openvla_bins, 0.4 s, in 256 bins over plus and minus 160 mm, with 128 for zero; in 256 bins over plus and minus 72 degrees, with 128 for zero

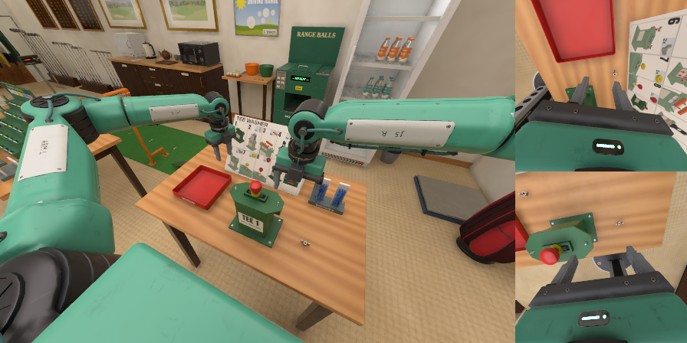R 104 52 487, 0 74 67, 90 29 -32, 94. L -140 -70 717, 0 74 67, 70 -48 53, 46. Base. Head 26 42. Camera 639, 0 -74 -67

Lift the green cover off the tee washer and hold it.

63 108 152 128 128 128 218 114 119 116 128 108 110 107 128 128 128 128 128
